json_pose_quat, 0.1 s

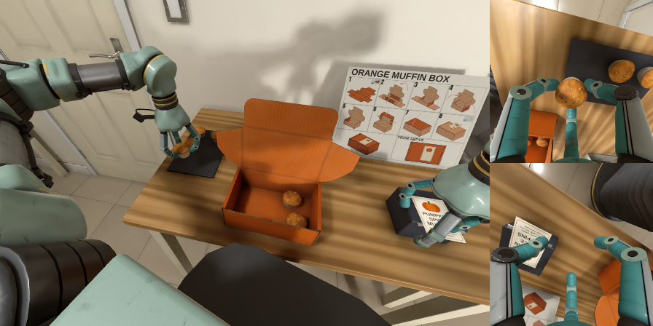R 446 -197 140, 1 0 -100, -26 96 0, 80, tips 0 -48 146, 41 24 147, -41 24 147. L 420 429 105, 0 -4 -100, 54 84 -3, 44, tips 0 30 146, 26 -15 146, -26 -15 145. Base. Head 28 45. Camera 97 39 516, 62 33 -71, 46 -89 0
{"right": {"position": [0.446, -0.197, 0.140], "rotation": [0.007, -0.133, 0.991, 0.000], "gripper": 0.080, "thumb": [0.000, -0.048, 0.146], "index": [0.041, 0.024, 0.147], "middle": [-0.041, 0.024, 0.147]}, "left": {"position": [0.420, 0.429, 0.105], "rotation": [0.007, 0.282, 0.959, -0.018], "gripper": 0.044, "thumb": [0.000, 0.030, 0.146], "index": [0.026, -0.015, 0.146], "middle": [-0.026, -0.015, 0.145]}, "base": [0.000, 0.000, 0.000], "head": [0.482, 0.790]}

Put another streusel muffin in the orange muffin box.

{"right": {"middle": [-0.042, 0.024, 0.147]}, "left": {"position": [0.381, 0.358, 0.126], "rotation": [0.013, 0.277, 0.959, -0.056], "gripper": 0.029, "thumb": [0.000, 0.025, 0.144], "index": [0.018, -0.011, 0.144], "middle": [-0.019, -0.011, 0.143]}}
